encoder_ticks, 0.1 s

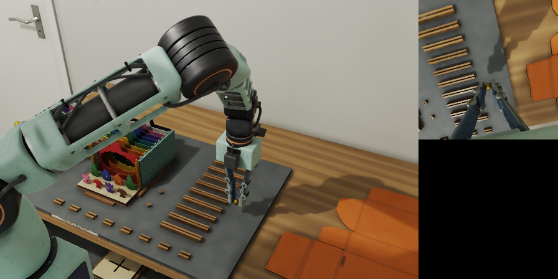R joints 48 60 41 92 -51 47 15, 535 -185 876, 0 0 -100, 0 -100 0, 16. Torso joints 445. Base. Camera -228 -503 1620, 73 38 -56, 46 -89 0
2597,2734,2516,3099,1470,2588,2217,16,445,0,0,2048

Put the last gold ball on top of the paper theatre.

2575,2692,2536,3150,1477,2592,2274,0,445,0,0,2048
